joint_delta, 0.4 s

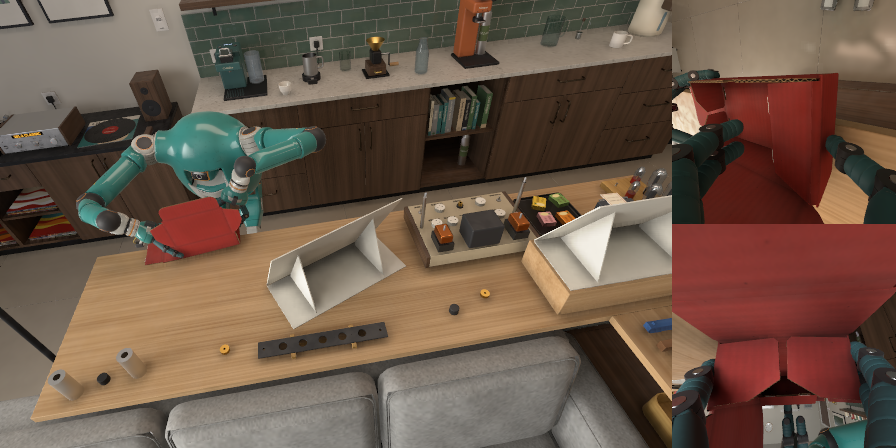R joints 97 51 -44 86 115 -76 -141, 543 5 900, -18 75 -64, -97 -23 0, 121, tips 0 -70 147, 12 68 148, -12 70 147. L joints 125 91 -76 112 -59 68 147, 497 177 950, 12 -48 -87, -11 86 -49, 77, tips 0 48 145, 12 -46 147, -12 -46 147. Torso joints 325. Base. Camera 1511 638 1854, -73 -5 -68, 0 100 -7

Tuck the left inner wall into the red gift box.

R501499498501497501503487t500501500i500499500m500499500 L489523505514515483485486t500499500i500514500m500514500 B500500500
